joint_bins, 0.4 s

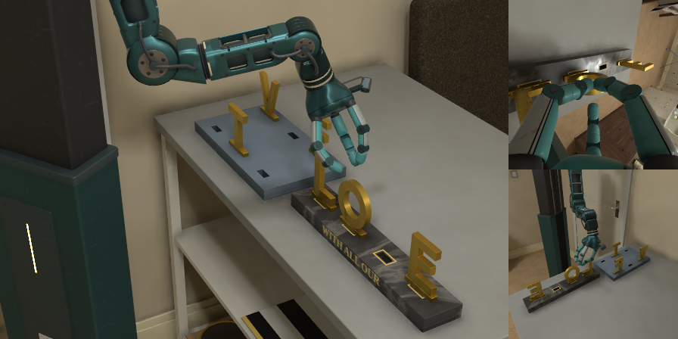R joints 53 6 94 5 -77 89, 277 -386 154, -26 -60 -75, -80 -30 52, 21, tips 0 -9 153, 8 5 153, -34 20 152. Torso joints 833. Base. Camera -932 -859 895, 75 42 -51, 49 -87 -1

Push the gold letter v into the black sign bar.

81 126 153 116 118 171 35 128 128 128 128 128 128 128 128 128 128 128 128 128
